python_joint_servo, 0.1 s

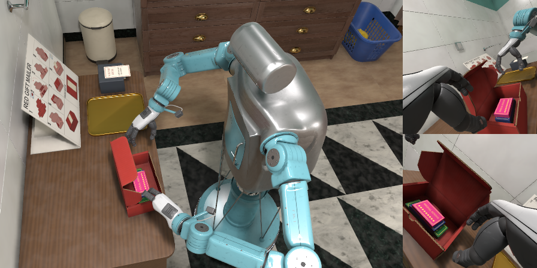R joints 59 34 -56 128 34 -86 56, 475 -70 132, 7 15 -99, 95 30 12, 58, tips 15 10 124, 21 83 125, 4 83 125. L joints 33 78 -37 120 133 -23 -44, 459 210 171, 16 -61 -78, -65 53 -54, 58, tips 15 -11 124, 21 -83 125, 4 -84 125. Torso joints 261. Base. Camera 534 763 1234, -20 -59 -78, -97 22 8
right.servo_j([1.029, 0.596, -0.969, 2.233, 0.588, -1.503, 0.982])
right.gripper.move(0.058)
right.move_thumb(0.015, 0.010, 0.124)
right.move_index(0.021, 0.083, 0.125)
right.move_middle(0.004, 0.083, 0.125)
left.servo_j([0.578, 1.369, -0.645, 2.086, 2.325, -0.403, -0.769])
left.gripper.move(0.058)
left.move_thumb(0.015, -0.011, 0.124)
left.move_index(0.021, -0.083, 0.125)
left.move_middle(0.004, -0.084, 0.125)
torso.move(0.261)
base.move(0.000, 0.000, 0.000)

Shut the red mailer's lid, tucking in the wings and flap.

right.servo_j([1.010, 0.740, -0.888, 2.240, 0.748, -1.269, 0.851])
right.move_index(0.021, 0.082, 0.125)
right.move_middle(0.004, 0.084, 0.125)
left.servo_j([0.650, 1.336, -0.684, 2.058, 2.257, -0.423, -0.684])
left.move_thumb(0.015, -0.010, 0.124)
left.move_index(0.021, -0.084, 0.125)
base.move(0.000, 0.000, 0.001)
